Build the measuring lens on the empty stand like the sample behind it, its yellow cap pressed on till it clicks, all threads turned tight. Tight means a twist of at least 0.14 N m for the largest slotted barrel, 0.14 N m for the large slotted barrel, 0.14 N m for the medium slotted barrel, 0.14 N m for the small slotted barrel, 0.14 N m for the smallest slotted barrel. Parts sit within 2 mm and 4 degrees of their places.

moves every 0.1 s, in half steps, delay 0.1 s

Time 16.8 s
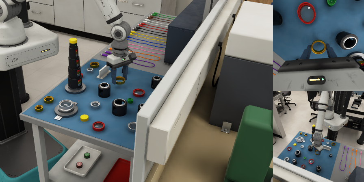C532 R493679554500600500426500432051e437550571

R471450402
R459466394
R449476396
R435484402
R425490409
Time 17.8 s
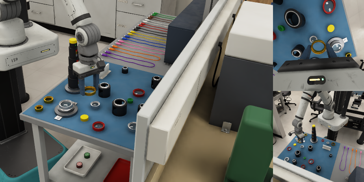C532 R463669510500600500426500432051e417541549

R404514473
R426516485
R450516494
R476516500
R492512500
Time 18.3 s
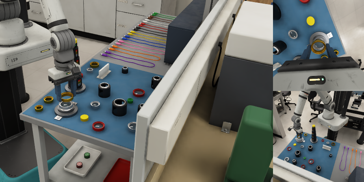C532 R444673504500600500426500432051e408539544

R498506500
R500502500
hold
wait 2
R500508500
R500516500
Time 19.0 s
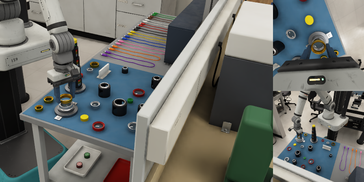C532 R444675504500600500426500432051e408540543

R500520500
R500514500
R500510502
R500506502
hold
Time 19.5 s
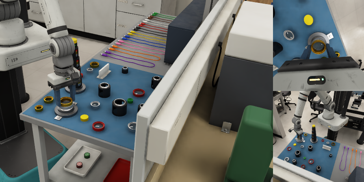C532 R444678504500600500426500432051e410542541

R498502500
hold
hold
R500500500
hold
hold
hold
R500500500500500500510
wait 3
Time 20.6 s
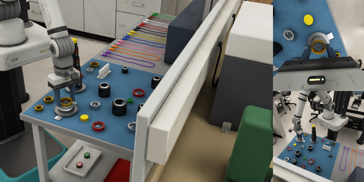C532 R444679504500600500426500432054e410542541

hold
hold
R500494500500500500504
R500482500
R506468502
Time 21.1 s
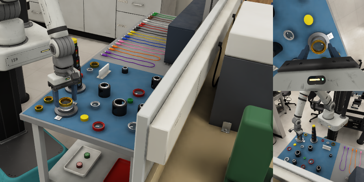C532 R444678504500600500426500432065e410542541

R522462504
R548464508
R576474513
R596484521
R606494529
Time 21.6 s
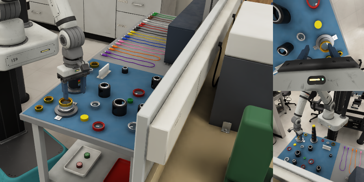C532 R455670507500600500426500432065e411539546

R608500535
R606506539
R604508543
R600510547
R598514551
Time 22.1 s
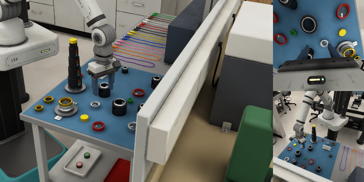C532 R481671517499600500426499432065e424546551

R596516555
R596518559
R592518561
R584522563
R574524561
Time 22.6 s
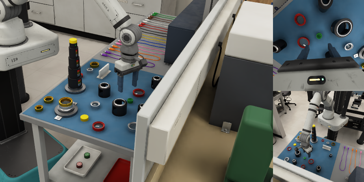C532 R505675532499600500426499432065e438556559

R560524554
R542522538
R524518522
R510516510
R502510504
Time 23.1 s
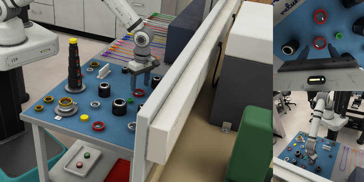C532 R516681543499600500426500432065e446564565

hold
hold
hold
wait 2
R498506494
R496514488
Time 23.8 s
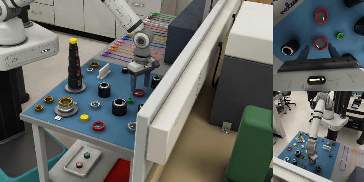C532 R516682543500600500426500432065e447565565

R494520488
R496520492
R498516498
R500512500
R500508500
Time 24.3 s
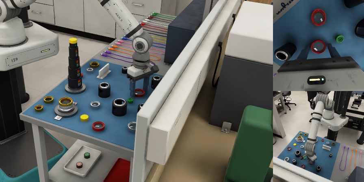C532 R515686541500600500426500432065e448568563

hold
hold
R500498500500500500475
hold
hold
hold
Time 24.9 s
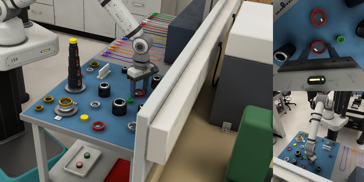C532 R515687541500600500426500432056e448568563

hold
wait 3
R496484500
R488468496
R466454484
R440450470
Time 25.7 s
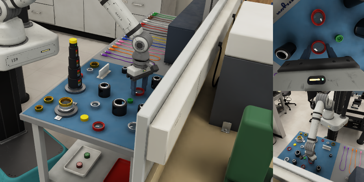C532 R514684541500600500426500432051e447566563

R416454459
R404460455
R398468453
R398474451
R396478451
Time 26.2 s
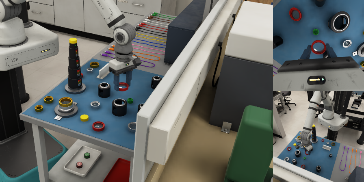C532 R495674531500600500426500432051e434551559

R396482451
R396484451
R394486451
R394488451
R396492451
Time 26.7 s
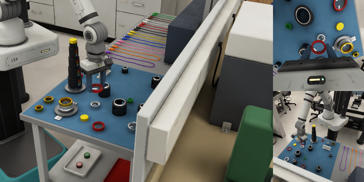C532 R469669517500600500426500432051e419541552

R404496453
R414502459
R436506468
R456510480
R480512490
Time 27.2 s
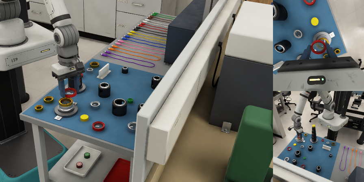C532 R447669505500600500426500432051e407537546

R492512496
R498508500
hold
hold
hold
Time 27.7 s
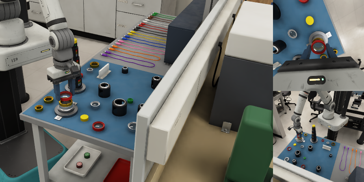C532 R444671504500600500426500432051e407538544

hold
R500508500
R500516502
R500520502
R500514500
R500510500
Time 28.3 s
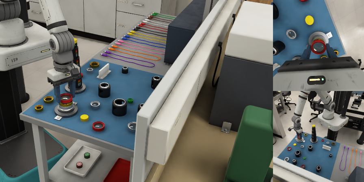C532 R444674504500600500426500432051e408539543

R500506500
hold
hold
R500502500500500500510
hold
hold
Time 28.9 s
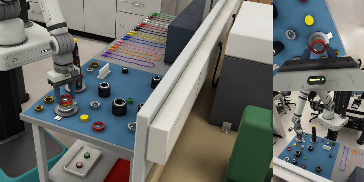C532 R444675504500600500426500432052e409540542

hold
R500492500500500500511
R500478500
R510468500
R530468502
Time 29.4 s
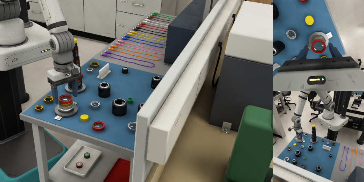C532 R444673504500600500426500432072e408539543

R558474504
R586482503
R604488505
R614494505
R618498505
